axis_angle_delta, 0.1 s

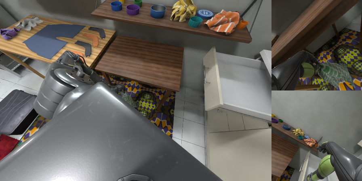R 439 -160 1333, 36 22 -91, 87 28 41, 90, tips 15 -6 124, 21 99 125, 4 99 125, -13 100 122, -28 98 106. L 293 391 639, -2 0 -100, -94 -34 2, 0, tips 21 -54 120, 20 -69 125, 4 -43 122, -13 -54 121, -28 -56 109. Base. Head 40 62. Camera 72 42 1418, 36 30 -88, 64 -77 0

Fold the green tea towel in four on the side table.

right position: 0.0 0.0 0.0; gripper: 9.1; thumb: 0.1 -0.1 0.0; middle: 0.0 0.0 0.0; ring: 0.0 -0.1 0.0; little: 0.0 0.1 0.0
left position: -0.1 0.7 2.7; rotation: -0.73 -0.66 0.16 0.1; thumb: -0.2 -1.9 -1.1; index: 0.0 1.5 -0.4; middle: 0.1 0.2 -0.2; ring: 0.0 0.0 0.0
base: 0.0 0.0 0.0
head: 0.1 0.0
